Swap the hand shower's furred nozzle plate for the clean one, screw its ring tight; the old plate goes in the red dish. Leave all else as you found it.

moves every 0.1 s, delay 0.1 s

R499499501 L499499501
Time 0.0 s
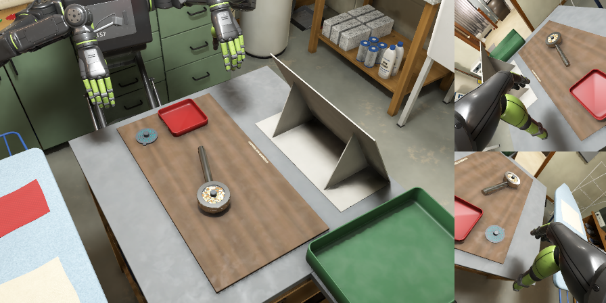C547 R404704507500600500538501407096t515488623i521606624m504606625r487607622l472604602e322679521 L492692533500600500461500592096t515512623i521394624m504394625r487393622l472396602e509685613

hold
Ri501500500r500489501l500498501
Ri502500500m501500500r500458494l502476507
Rm502500500r502436467l506446496
Rm502500500r503447447l507438468
Ri501500500r502475452l504460454
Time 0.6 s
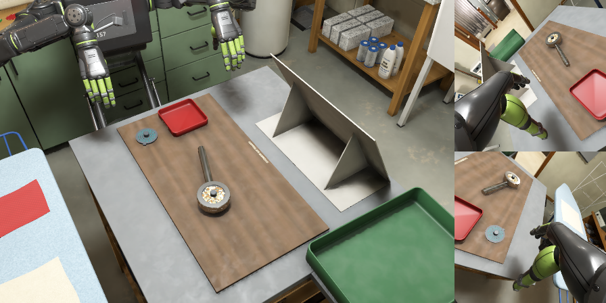C547 R404704507500600500538501407096t515488623i523605624m505606625r488552605l476565606e322679521 L492692533500600500461500592096t515512623i521394624m504394625r487393622l472396602e509685613

hold
Rl501500485
Rr500500498l501500497
Rl501500498
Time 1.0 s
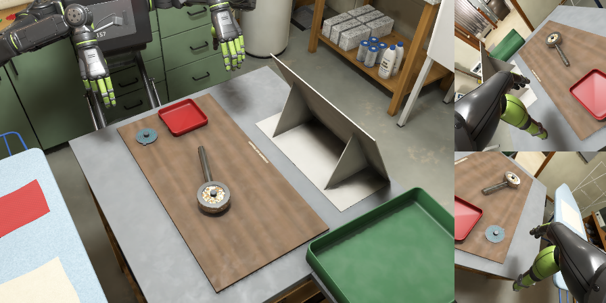C547 R404704507500600500538500407096t515488623i524605624m506606625r490540567l478539563e322679521 L492692533500600500461500592096t515512623i521394624m504394625r487393622l472396602e509685613

Li501500500r500511501l500502501
Rr500500499l500500498 Li502500500m501500500r500542494l502524507
Rl500500498 Lm502500500r502564467l506554496
Li502500500r503553448l507562468
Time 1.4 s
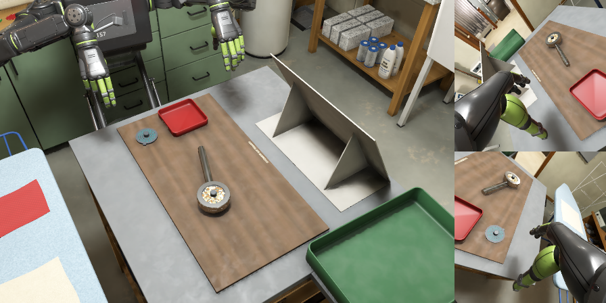C547 R404704507500600500538500407096t515488623i524605624m506606625r490540566l478539561e322679521 L492692533500600500461500592096t515512623i523395624m505394625r488448605l476435606e509685613

Lr502525452l504540454
Ll502513464
hold
Lr500500498
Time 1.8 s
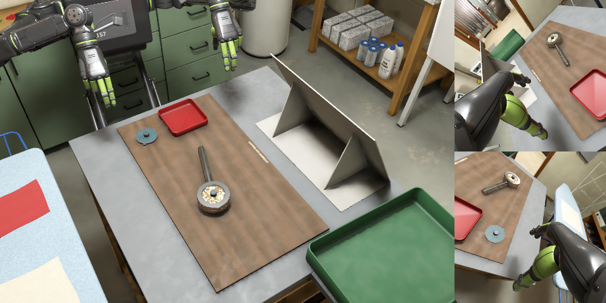C547 R404704507500600500538500407096t515488623i524605624m506606625r490540566l478539560e322679521 L492692533500600500461500592096t515512623i524395624m506394625r490460567l478461564e509685613

R499497500 L499496501r500500499l501500498
R499491500e500492500 L499490501e500492499
R499483501e500484500 L499483500l500500498e500484500
R499477501e500479500 L499477500l500500498e500479499
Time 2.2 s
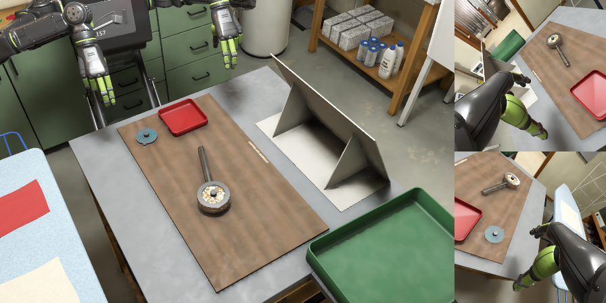C547 R404700507500600500538500407096t515488623i524605624m506606625r490540566l478539560e322675521 L492687533500600500461500592096t515512623i524395624m506394625r490460566l479461562e509681613

R499474501e501477500 L499473501e499477498
R499474501e501477500 L499474501l500500498e499477499
R499478501e500480500 L499478501e500480500
R499479501e500481500 L499479501e500481499
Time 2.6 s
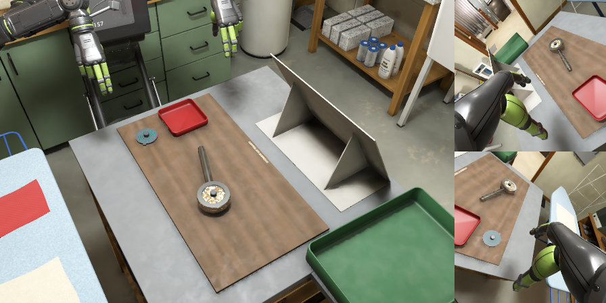C547 R404689507500600500538500407096t515488623i524605624m506606625r490540566l478539560e322665521 L492677533500600500461500592096t515512623i524395624m506394625r490460566l478461560e509671613

R499479501e500481500 L498479501e500480499
R499481501e500481500 L498480501e500481500
R499481501e500482500 L499480501e500481500
R499482501e500483500 L499482501e500483500
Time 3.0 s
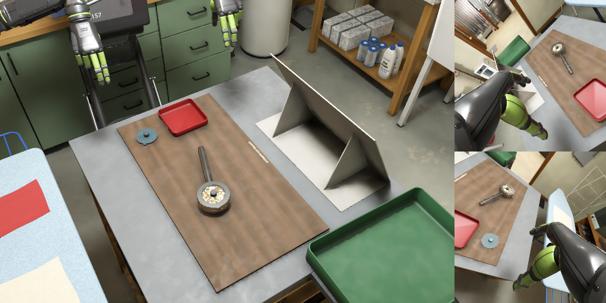C547 R404681507500600500538500407096t515488623i524605624m506606625r490540566l478539560e322656521 L492668533500600500461500592096t515512623i524395624m506394625r490460566l478461559e509662613

R499487501e499486499 L499487501e501486501
Le501493501
hold
hold
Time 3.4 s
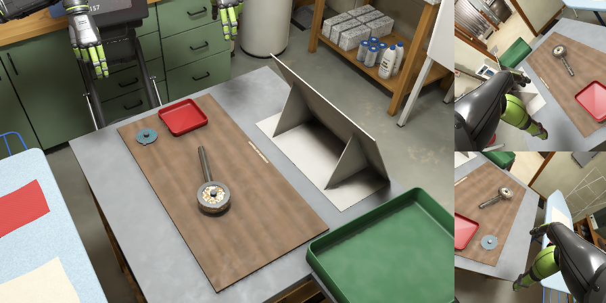C547 R404678507500600501538501407096t515488623i524605624m506606625r490540566l478539560e322653521 L492666533500600500461500592096t515512623i524395624m506394625r490460566l478461559e509659613

hold
hold
B501500502
B506499511
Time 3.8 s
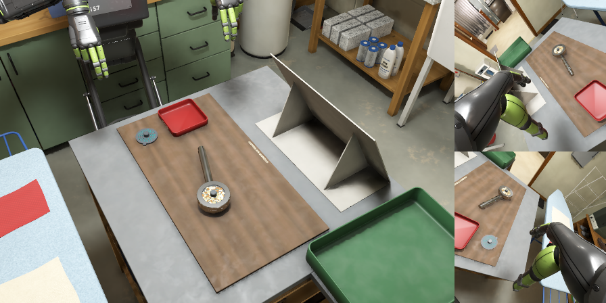C547 R404678507500600500538500407096t515488623i524605624m506606625r490540566l478539560e322653521 L492665533500600500461500592096t515512623i524395624m506394625r490460566l478461559e509659613

B515498526
B525497541
B532497554
B537497563
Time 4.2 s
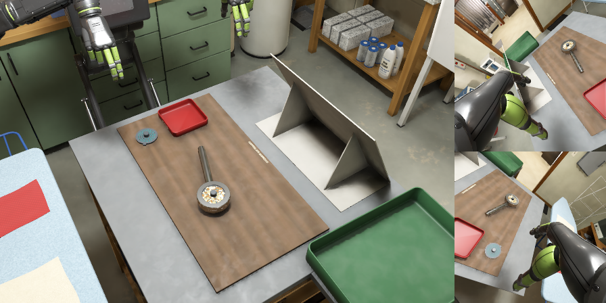C547 R420678501500600500548500413096t515488623i524605624m506606625r490540566l478539560e338653505 L505665537500600500450500587096t515512623i524395624m506394625r490460566l478461559e513659619

B539497567
B539497567
B536497563
B532497555
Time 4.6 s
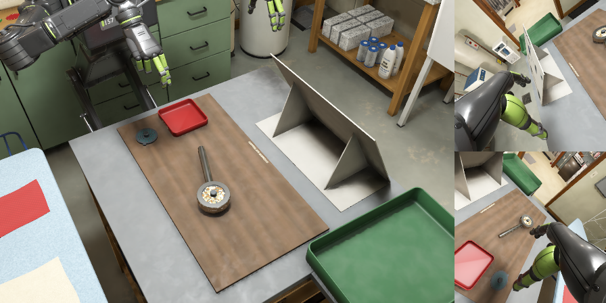C547 R455678495499600501567501426096t515488623i524605624m506606625r490540566l478539560e369653483 L530666549499600500432500573096t515512623i524395624m506394625r490460566l478461559e518659630

B525497542
B516498528
L497498501 B507499512
hold
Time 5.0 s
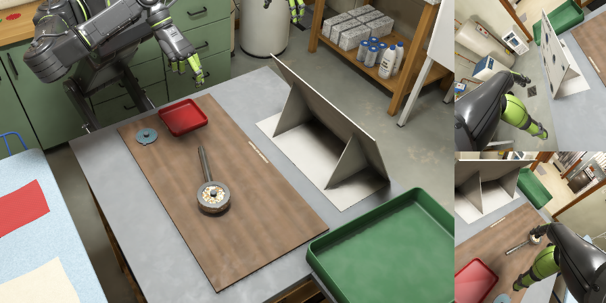C547 R466678495499600500572501431096t515488623i524605624m506606625r490540566l478539560e385652475 L537666554499600500427500568096t515512623i524395624m506394625r490460566l478461559e520659636

hold
hold
hold
hold
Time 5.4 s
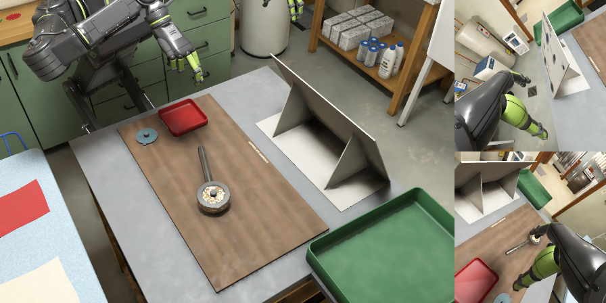C547 R466678495500600500572500430096t515488623i524605624m506606625r490540566l478539560e385653475 L536665554500600500427500569096t515512623i524395624m506394625r490460566l478461559e520659635

hold
hold
hold
R498499501
